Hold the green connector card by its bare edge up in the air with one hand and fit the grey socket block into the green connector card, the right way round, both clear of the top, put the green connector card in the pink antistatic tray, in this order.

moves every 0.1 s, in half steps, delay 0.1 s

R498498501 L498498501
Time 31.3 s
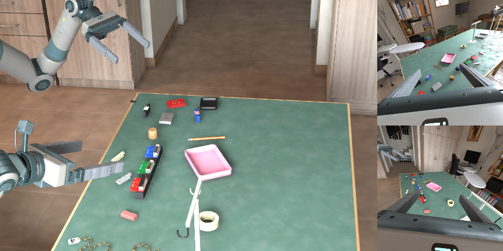C530 R444690552562534571575499434128e339724498 L449700714569541440434503425128e355741767

hold
R498500501 L498500501
Re497496505 Le492496494
Re491492507 Le487492491
Re488488510 Le480488487
Re486486510 Le477488486
Re487484512 Le475484484
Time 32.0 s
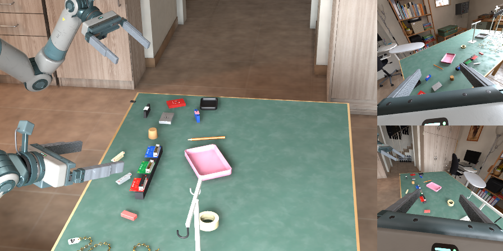C530 R444690552562534571575499434128e338723499 L449700714569541440433502425128e353740767

R498500501e483480513 Le472480483
Re482478516 Le470478482
Re482476516 Le467476480
Re482474518 Le467474480
Re482472518 Le467472480
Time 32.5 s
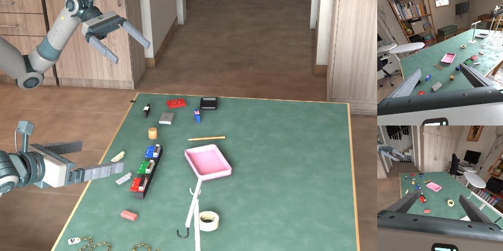C530 R444690552562534571575499434128e334719501 L449700714569541440433502425128e347735763

Re482472518 Le467470480
Re482470518 Le469470480
Re482470518 Le469468480
Re484470517 Le471468479
Re486472516 Le474470482
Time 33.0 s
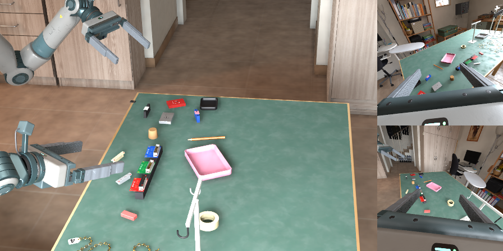C530 R444690552562534571575499434128e330713505 L449700714569541440433503425128e340729759

Re489476513 Le479472485
R498496501e491480511 L498498501e484476488
R498496501e494482508 Le487480489
Re496486507 L498496501
hold
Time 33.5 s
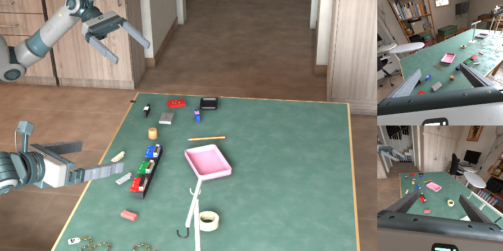C530 R444690552562534571575499434128e327708507 L449700714569541440433502425128e335724756

hold
hold
hold
R501494502504500499500
R502492501512500499495
R507490502524500497500
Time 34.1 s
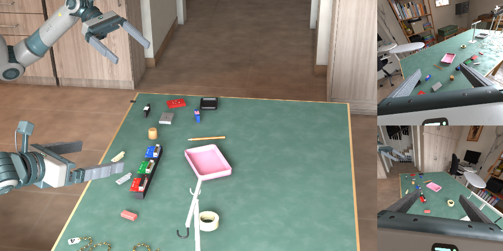C530 R444690552562533571575500434128e327707508 L449700714569541440434502425128e334723755

R509488502534500497496
R511488501541502497500
R512486499545502498495
R513486501547500497500
R514486498549500497496
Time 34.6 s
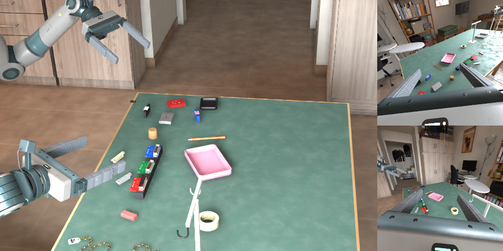C530 R446688552563513577575516436114e327713515 L449700714569541440434502425128e334723756

R515486500549500498500
R514486498549500498496
R514486498550500500500
R514488498548500501495
R514490498549502503500
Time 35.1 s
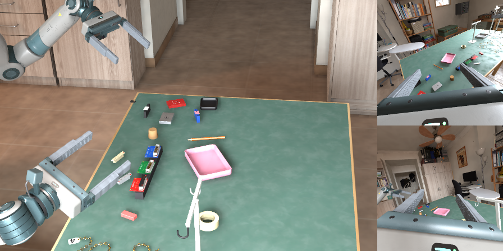C530 R449686552563485577575536445101e331721527 L449700714569541440434502425128e334723756

R514490498549502503495e519530567
R512492499549500503500e518528570
R512492499549500505495e518526570
R513494501547500505500
R513496501548502507494
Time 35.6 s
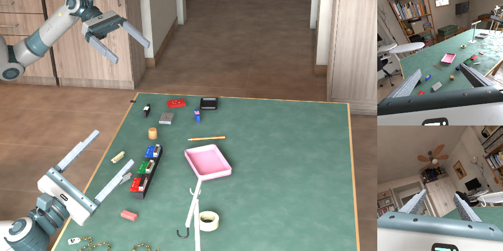C530 R453684551564461567574555461091e334727540 L449700714569541440434503425128e334722756

R513498503548502507500
R514500504548504509494
R516504506547504512500
R515506508547506514494
R513508511546506514500
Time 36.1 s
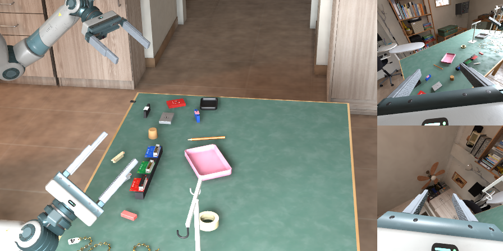C530 R456685552568446550569570481073e335732554 L449700714569541440434502425128e334722755

R513512515544508517493
R512516520542510517500
R513520523541510520492
R513526530540512522500
R510532537538512525492
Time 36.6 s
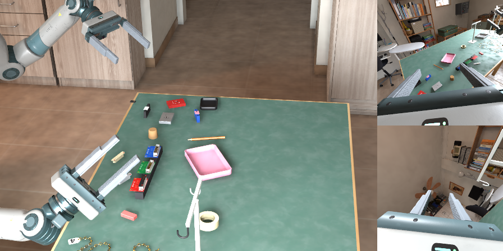C530 R459688556577443528559581501058e330736570 L449700715569541440434502425128e334722755

R509538547537514527500
R505544555533516530490
R504550565531516535500
R500556573527516536491
R497562584522516540500 L498496499
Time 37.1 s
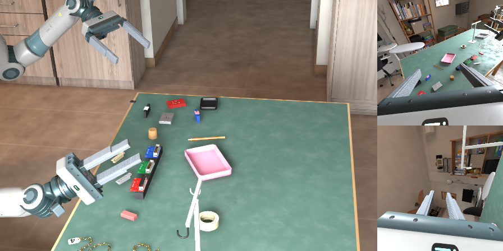C530 R462697567590457506542589517031e321738585 L449700715569541440434502425128e334722755

R495568591517516539492
R491572600510514541500
R486578604506510542492
R483584609500506546500 L498498499
R482588611497504547500 L497498497
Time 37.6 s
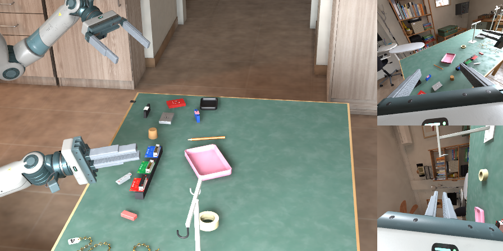C530 R460711587598484493517596523015e312739577 L449700715569541440434502425128e334722756

R481586616494502545500 L496498485501502504500
R479582616490502544500 L497498466503504510491
R479580616488500545500 L496498433505508519500
R478580614485500544500 L493498402508512529494
R478578614485498544500 L490498378510514537500e606474487
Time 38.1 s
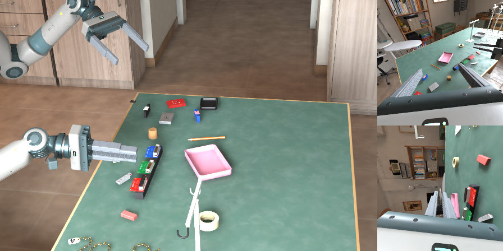C530 R457729611598515491487598517015e316738578 L449700708564547439431499427112e338721756

R477578610483498542500 L488500368513514538490e620472470
R478580598486498537500 L488504370515510537500e624474453
R481578578488500530500 L488506377516506535500
R487566549491500519500 L491506401514502529500
R491548526495500512500 L492504427512500520500
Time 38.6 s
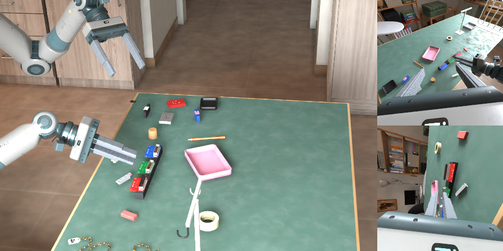C530 R453746632591539488461592507015e320737594 L447701682545567440428487431103e361716750

R494530508 L495502460507500510500
hold
hold
L498496499
L498496499500500500500
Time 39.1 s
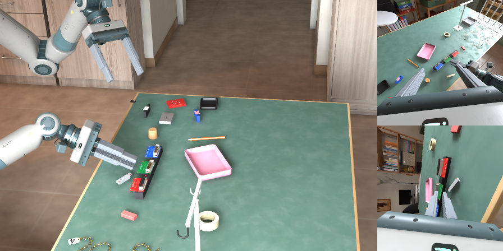C530 R452751634590542488458591505015e321737597 L446702676540572443429485431103e369714745

hold
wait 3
R498496499 L495496497
hold
R497496497
hold
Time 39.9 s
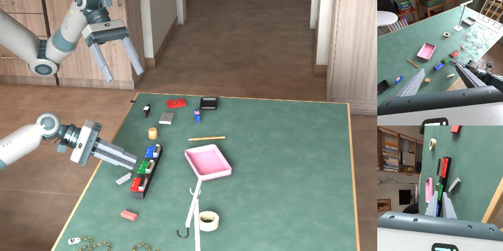C530 R452751634590542488458591505015e321737597 L446702676540572443429485431103e369714744

hold
hold
R504502499
R510506499502500499500
R520510496
R526512495
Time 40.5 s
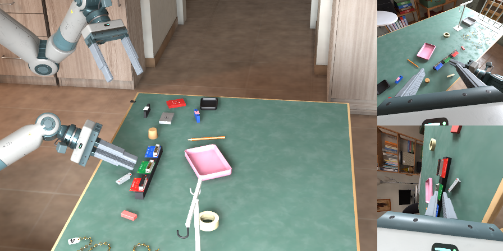C530 R453751634590542488458591505015e321737597 L446702675540572443429485431103e369714744

R527512494
R526512495
R522510496
R516506498
R510502497
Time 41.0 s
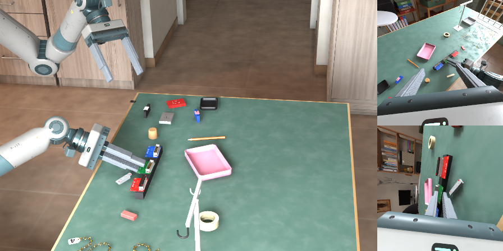C530 R458754633590542488458591506015e326736597 L446702675540572443429485431103e369714744

R503496497500500500485
R499488498
R498484499
R499486498
R496494499499498504500
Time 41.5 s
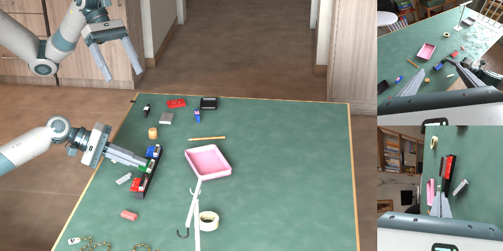C530 R460752633591540488460591506001e327736597 L446701675540572443429485431103e369714744

R496494499
L497496497
hold
hold
hold
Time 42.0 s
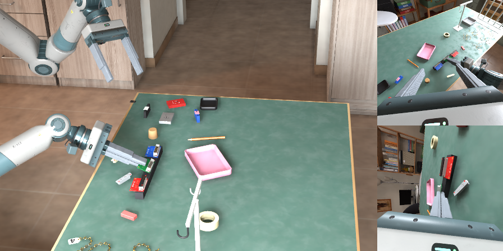C530 R459751633590542488458591506000e327736597 L446701675540572443429485431103e370714744

R501486498 L498502486503498503497
R505474495 L498506471506496507500e525486493
R514452482498500499500 L496514443514492513494e550470492
R523436464491500498500 L496524420519490517486e570454489
R528428436482502497500 L496534404524486518500e586442480
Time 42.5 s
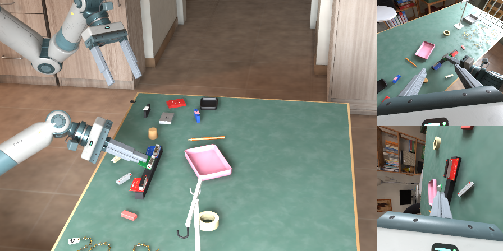C530 R461747632590542488458591505000e328736596 L446703670538576448432485428085e373712743

R526428409474502497500 L495544395526482518492e589436471
R524432387467502495500 L493554394525482514500e583442462
R521434376465502495500 L491562396521484509490e568456447
R522436371463502494500 L493572400517490501500e541486439
R521436369463504494500 L493580402511496495500
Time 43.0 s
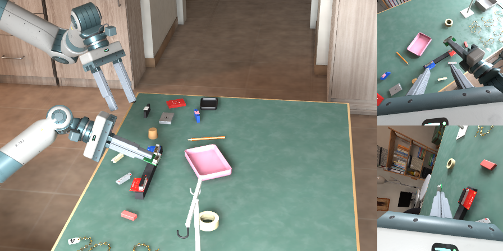C530 R467733612591536480461591487000e336735585 L446714649535588466443492419068e390701737

R522434371463504494500 L496586405504502491500
R520434372463504494500 L495590408498510486500
R519436376463502494500 L495592416495516481500
R519440384465502493500 L495592424492518479500
R515452406472502496500 L496594443493516483500
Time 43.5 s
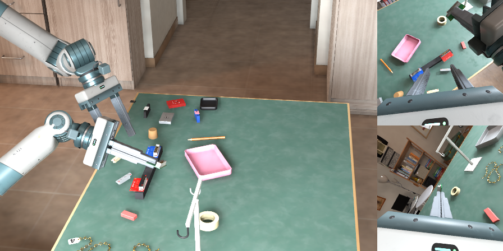C530 R471720585592526470464586464000e341732567 L445732630540585467439498421068e389706725

R510464433480502495500 L497590461492512488500
R504478463489502497500 L496574480
L498554492496504495500
L498530499
hold
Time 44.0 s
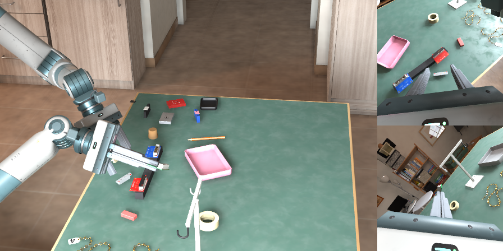C530 R473714574592520466465582455000e343729556 L445748623544581461434500425068e381714724

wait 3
R498498501
hold
hold
L499498502
hold
R497498503
hold
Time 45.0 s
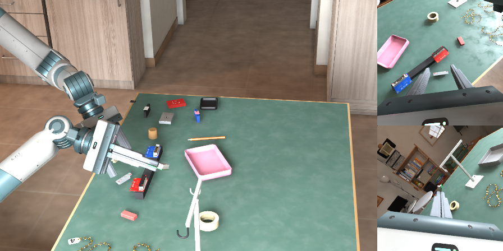C530 R473714574592520466465582455000e343729556 L445749624544581461433500425068e380714724

hold
R498498501 L499506502
L499512502
L499522502
L498524501
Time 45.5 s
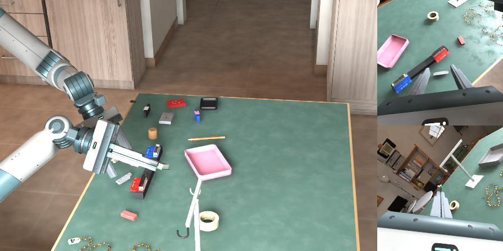C530 R473714574592520466465582455000e343730556 L445750624544581461433500425068e380714725

L498526501
L498526501
L498522501
L498516501
hold
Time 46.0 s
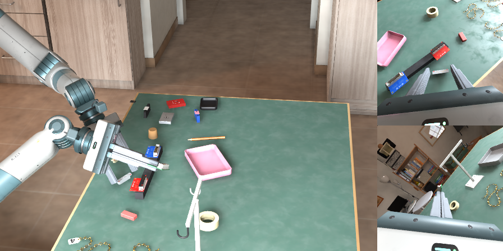C530 R473714574592520466465582455000e343730556 L445756624544581461433500425068e378716725

hold
hold
L498498501500500500460
L498498501500500500460
L498498501500500500460
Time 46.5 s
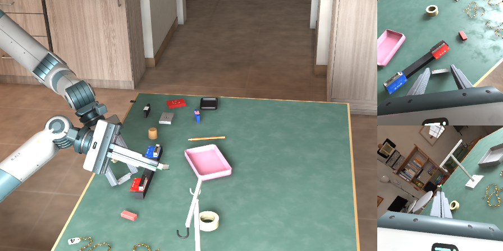C530 R473714574592520466465582455000e343730556 L445757624544581461433500425056e378716725

L498498501500500500490
L498498501500500500490
L498498501500500500490
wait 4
L498486501
L500470500498500501500
L504444501
R499498502 L510422499495498505500
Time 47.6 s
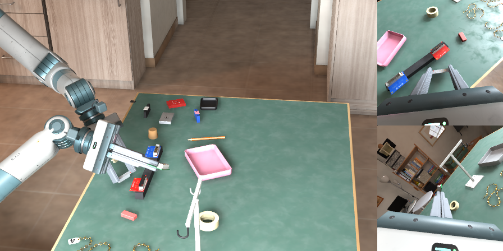C530 R473714574592520466465582455000e343730556 L446755624544581461433500425054e378716725

R499498513 L529410498491492511500
R499500527 L549406497486488516500
R501504556501500502500 L567410496479484522500
R504508580e523504558 L580412496476482525500
R506508600 L586414496473480529500
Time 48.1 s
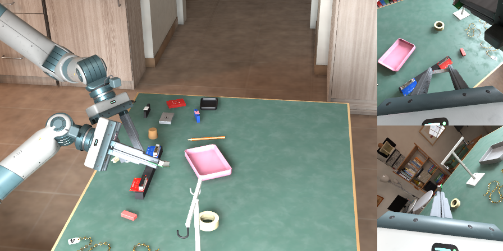C530 R474715580592520466465582455000e343730559 L454737623538581456439487422054e386710723

R506510610 L590414495473478529500
R505510613498500501500 L590414493473478529500
R505510613 L590414493475478528500
R504510611 L588414494475478528500
R505510605 L583420493474478526500
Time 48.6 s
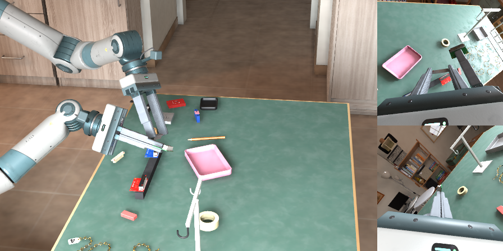C530 R475718602592521465464581454000e348731576 L473720622529579446457460419054e398699716

R503506584 L566438490477482523500
R502504560 L546462487483486515500
R499500534 L520490484490492509500
R498500515 L503512481
L491520484
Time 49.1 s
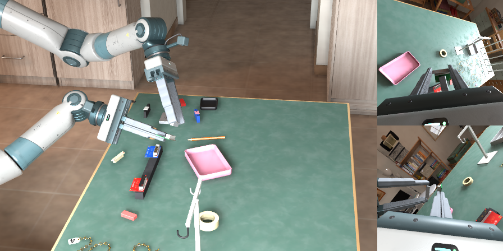C530 R476719617592521465464581454000e350730589 L485711620524575438472445421054e405691709

L490520486500498500500
hold
hold
hold
hold
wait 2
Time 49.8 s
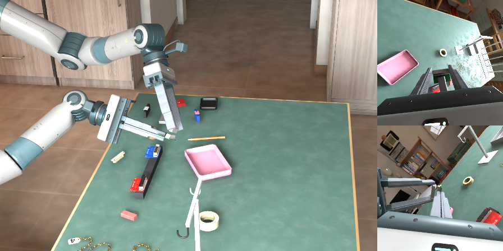C530 R476719617592521466464581454000e351730589 L484714618524575439473444421054e404693708

L496498499
R497498497
hold
L498498499
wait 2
L498500499
L495500497501498502500
L493502496
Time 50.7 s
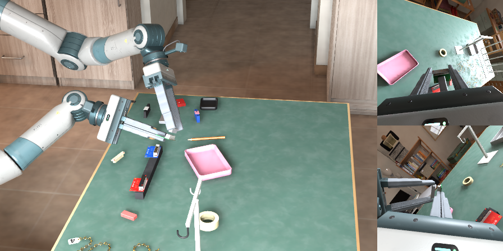C530 R476719617592521466464581454000e350730589 L483714618524575439473444421054e404693708

L493502496501498502500
L493504496
L495504495
L495504495
L495504495
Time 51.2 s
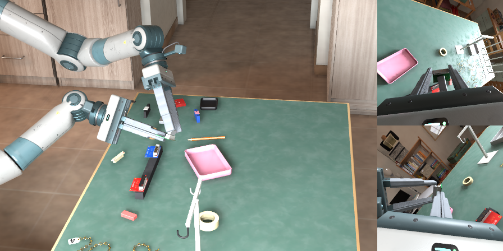C530 R476719617592521466464581454000e350730589 L483715617524575439475444421054e403694707

L495506495
L495506495
hold
hold
hold
R501492504499498496500 L492506494
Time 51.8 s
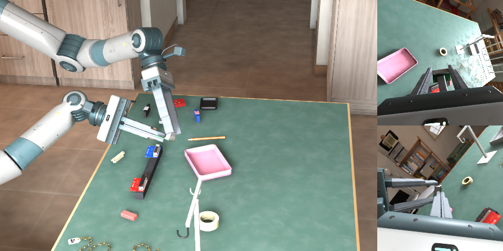C530 R476720616591521465464581454000e350730589 L482716616525575439475444421054e403694707

R501490504498496494500 L492510492
L492512492501500502500
R501488504 L492508492
R501490504501498498500 L495502495
R499492502502500499500 L496496499501502502510
